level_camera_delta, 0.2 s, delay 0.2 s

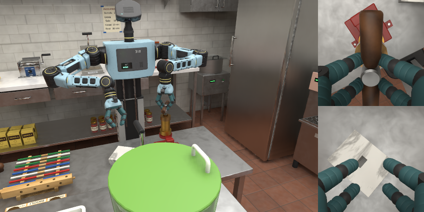R -222 527 1035, 24 86 -44, -89 0 -46, 29, tips 18 -23 131, 19 23 131, -19 23 131, -19 -23 131. L 29 479 1142, 0 100 -1, -98 1 20, 12, tips 18 14 129, 19 -15 130, -19 -15 130, -19 15 130. Base. Camera 733, -1 38 92, 100 1 0

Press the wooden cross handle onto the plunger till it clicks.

R501500499500500500499i500500500m500499500r500500500 L501494500501500500488t500471482i500542467m500543466r499458468 B500500500
